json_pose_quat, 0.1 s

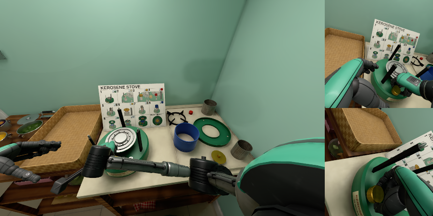R 405 71 100, 4 -15 -99, 97 26 -1, 20, tips 5 22 123, 17 70 125, 7 44 69, -10 40 61, -21 40 55. L 401 219 241, -15 -79 -59, -99 11 10, 96, tips 15 12 123, 21 -106 124, 4 -106 125, -13 -107 122, -28 -104 102. Base. Head -23 35. Camera 108 -34 580, 72 -33 -61, -40 -92 2
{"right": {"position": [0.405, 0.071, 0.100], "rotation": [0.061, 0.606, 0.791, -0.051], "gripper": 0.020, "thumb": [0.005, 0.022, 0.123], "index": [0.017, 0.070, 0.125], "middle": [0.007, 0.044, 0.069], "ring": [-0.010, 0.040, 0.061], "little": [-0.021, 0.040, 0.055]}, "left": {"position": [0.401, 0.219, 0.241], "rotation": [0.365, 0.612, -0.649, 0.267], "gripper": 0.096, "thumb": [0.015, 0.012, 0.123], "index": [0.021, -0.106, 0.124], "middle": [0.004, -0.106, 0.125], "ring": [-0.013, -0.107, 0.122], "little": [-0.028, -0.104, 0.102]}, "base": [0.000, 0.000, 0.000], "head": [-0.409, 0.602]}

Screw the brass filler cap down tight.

{"right": {"position": [0.403, 0.073, 0.102], "rotation": [0.062, 0.657, 0.750, -0.054], "gripper": 0.004, "thumb": [0.021, 0.051, 0.115], "index": [0.019, 0.044, 0.116], "middle": [0.007, 0.044, 0.067], "ring": [-0.010, 0.040, 0.059], "little": [-0.021, 0.040, 0.054]}, "left": {"position": [0.400, 0.219, 0.241]}, "base": [0.000, 0.000, -0.001]}
